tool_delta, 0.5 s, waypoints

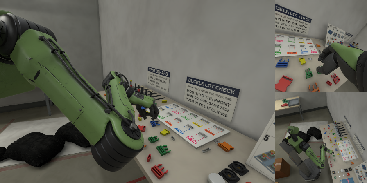R 54 298 536, 25 96 15, 95 -21 -23, 20, tips 15 30 124, 24 64 125, 7 65 126, -10 40 66. Base. Camera 439, 0 32 95, 100 -1 0

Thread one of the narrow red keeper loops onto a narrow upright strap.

R502500500500500500499t500500500i500500500m500500500r500500500 B458503429
